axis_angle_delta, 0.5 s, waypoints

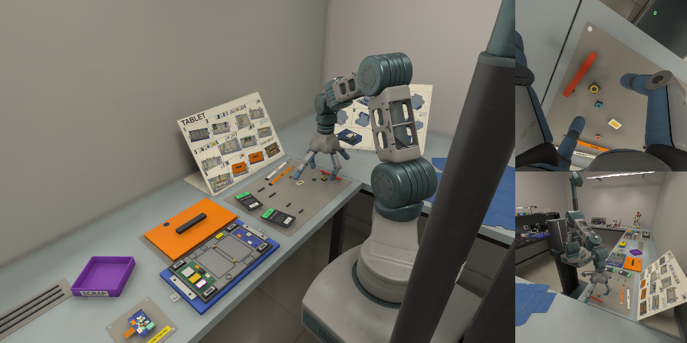R 492 -279 871, 0 1 -100, 13 99 1, 160, tips 0 -126 136, 51 0 158, 0 125 137, -52 0 158. Base. Camera -138 514 1473, 68 -52 -52, -63 -78 -4

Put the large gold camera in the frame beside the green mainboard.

position: 0.1 -1.5 -1.6; rotation: -0.31 0.08 -0.95 1.5; thumb: 0.0 0.0 0.0; index: 0.0 0.0 0.0; middle: 0.0 0.1 0.0; ring: 0.0 0.0 0.0
base: 0.0 0.0 0.0
